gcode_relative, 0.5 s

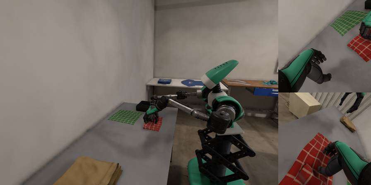R 610 6 35, -1 1 -100, 4 100 1, 50, tips 15 14 124, 21 79 125, 4 79 125, -13 80 121, -28 82 109. L 584 299 172, 0 1 -100, -99 15 0, 50, tips 15 -14 124, 21 -79 125, 4 -79 125, -13 -79 121, -27 -82 110. Base. Camera 447 1224 681, 23 -93 -29, -97 -24 -1

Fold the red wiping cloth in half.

T1 G91 G1 X0.2 Y0.2 Z-3.1 A0.0 B0.0 C0.0 S49.9
T2 G91 G1 X0.0 Y0.0 Z0.0 A0.0 B0.0 C0.0 S50.3
